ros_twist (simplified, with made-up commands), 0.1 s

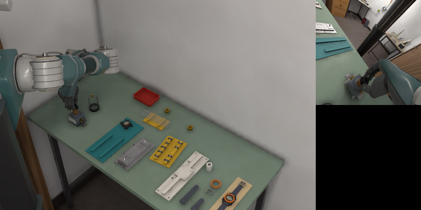R 452 -148 902, 0 2 -100, -94 34 1, 15, tips 16 31 124, 24 61 125, 6 61 125, -10 43 56, -22 42 51. Base. Camera -1029 -466 2241, 73 -3 -68, -6 -100 -2

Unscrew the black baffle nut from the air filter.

twist: {linear: {x: -0.008, y: -0.004, z: 0.001}, angular: {x: -0.01, y: 0.01, z: 2.12}}
gripper: {position: 0.001}
thumb: {thumb_x: 0.000, thumb_y: 0.000, thumb_z: 0.000}
index: {index_x: 0.000, index_y: 0.000, index_z: 0.000}
middle: {middle_x: 0.000, middle_y: 0.000, middle_z: 0.000}
ring: {ring_x: 0.000, ring_y: 0.000, ring_z: 0.000}
little: {little_x: 0.000, little_y: 0.000, little_z: 0.000}
cmd_vel: {linear: {x: 0.000, y: 0.000}, angular: {z: 0.00}}
